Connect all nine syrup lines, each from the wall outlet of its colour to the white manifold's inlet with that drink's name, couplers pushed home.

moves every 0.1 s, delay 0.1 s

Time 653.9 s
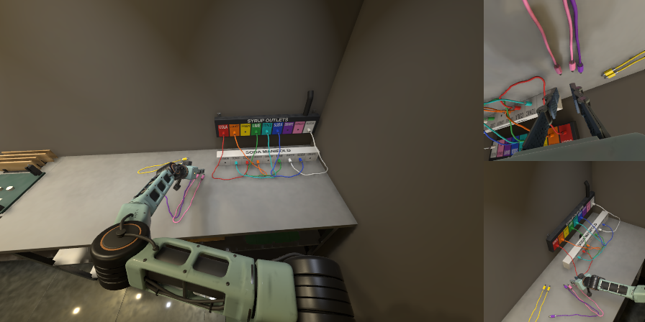C544 R440667402516570569402500522029e444585273 E496544

R502518498500499500500
R503526498500498500500
R502526499
R501521499500499500500
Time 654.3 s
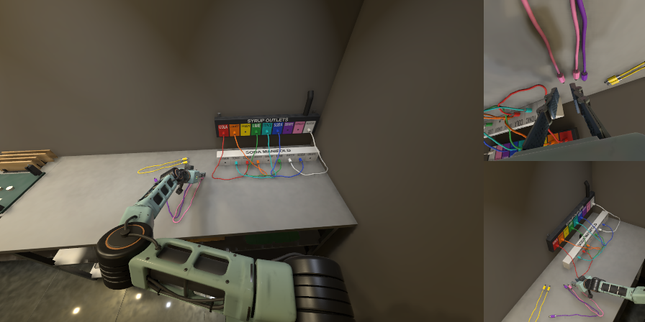C544 R441676402515570569402500521029e444589274 E496544

R500519499
R500512500
hold
R500501500
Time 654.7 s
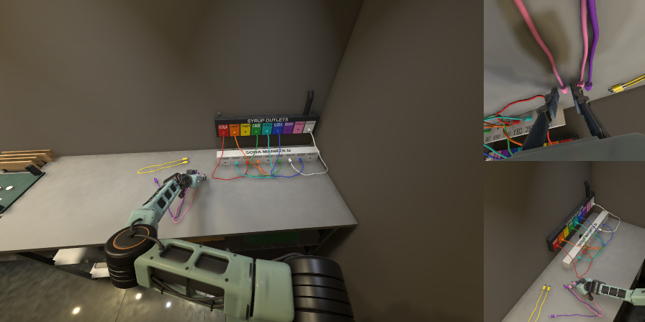C544 R442682401514571569402500520029e444592275 E496544

hold
R500500500500500500470
hold
hold
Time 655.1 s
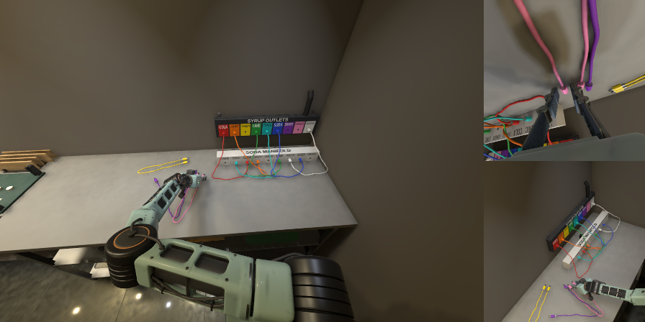C544 R441682401514571569402500520021e444592275 E496544

hold
hold
hold
hold
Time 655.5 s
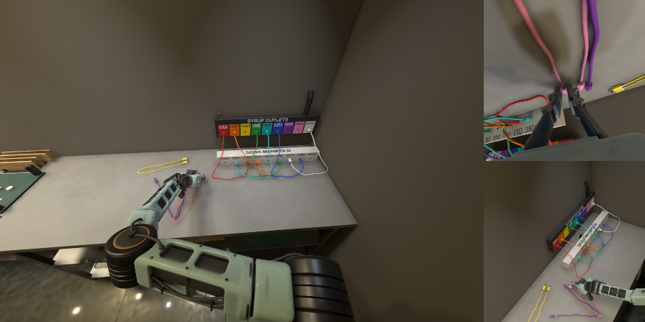C544 R441682401514571569402500520014e444592275 E496544

hold
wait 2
R500487500
R500472499499500500500e499480496
R500459496497500500500e500467496
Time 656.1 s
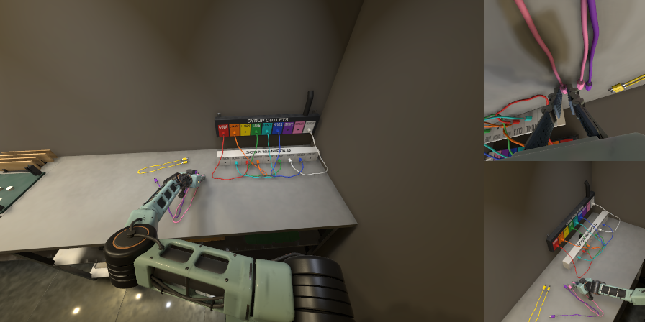C544 R441678401514570570402500520014e444588274 E496544

R500452494495499500500e503456497
R500448492492499500500e506452499
R499446490491499500500
R498447489490499500500
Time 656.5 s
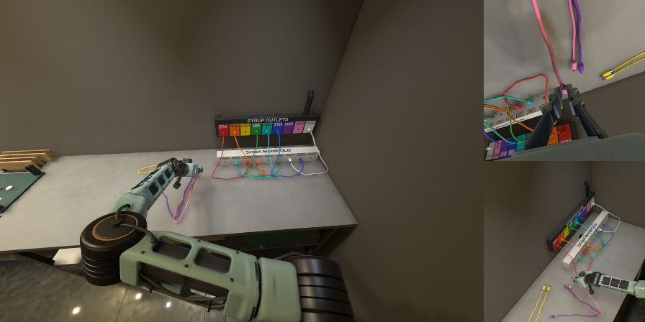C544 R441657398513576563402501518014e447568273 E496544

R499448489490499500500
R499447489490499500500
R499446489490499500500e514469504
R498447490490499500500e514474506
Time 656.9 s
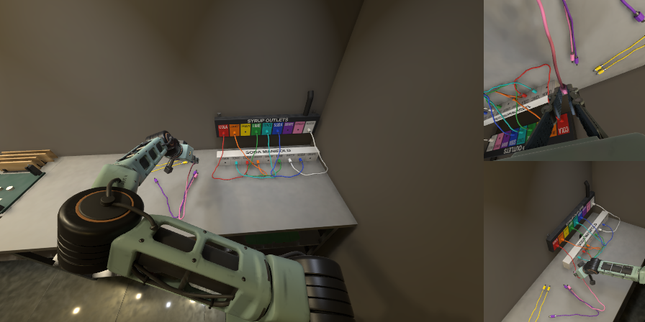C544 R440634393511585552401503516014e452551274 E496544

R498446490490499500500e515475509
R498446489490500500500
R498446489490499500500
R498446489490499499500
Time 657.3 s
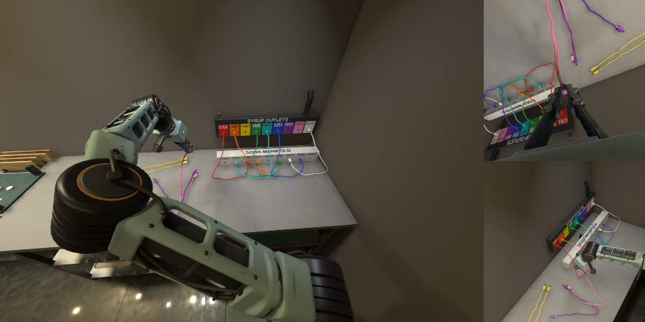C544 R439611388510591539401505514014e460540278 E496544

R499446489490499499500
R499446490490500500500
R502446490489500500500e519494532
R508449491490499500500e520497534
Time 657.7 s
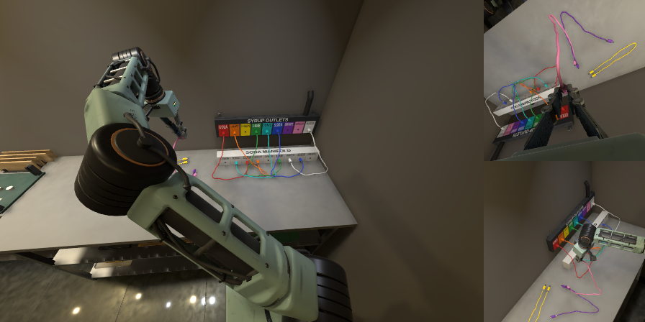C544 R438587384511596526401508512014e468535288 E496544

R516452492491499499500e524497535
R527456493492499499500e525494530
R537463496493498499500
R546474499495498499500
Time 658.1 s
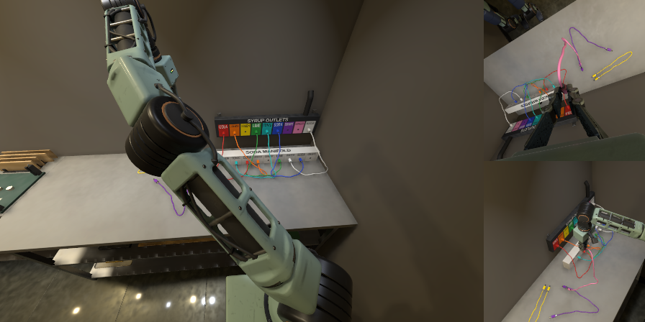C544 R448566381511598514401510509014e478531299 E496544

R551484502497498498500
R553492503
R554497505500499497500
R555500505500498497500e508486488
